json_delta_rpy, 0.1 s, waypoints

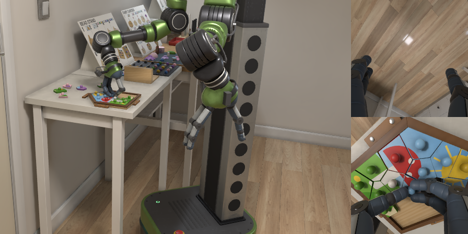R 380 -124 16, -3 6 -100, 42 -90 -6, 2, tips 0 -10 129, 12 10 131, -12 8 130. L 341 703 170, 0 0 -100, -100 0 0, 126, tips 0 75 145, 12 -74 147, -12 -74 147. Base. Camera 831 1563 589, -38 -86 -35, -92 38 6

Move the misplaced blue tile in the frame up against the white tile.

{"right": {"position": {"x": -0.2, "y": -0.3, "z": 0.8}, "rotation": {"roll": 0.0, "pitch": -0.2, "yaw": 0.1}, "grip": 0.04, "thumb": {"thumb_x": 0.0, "thumb_y": -2.0, "thumb_z": 0.0}, "index": {"index_x": 0.0, "index_y": 2.0, "index_z": 0.0}, "middle": {"middle_x": 0.0, "middle_y": 3.0, "middle_z": 0.0}}, "left": {"position": {"x": 0.3, "y": 0.1, "z": -0.1}, "rotation": {"roll": 0.1, "pitch": 0.0, "yaw": 0.0}}, "base": {"forward": 0.7, "left": 0.1, "turn_left": 0.0}}
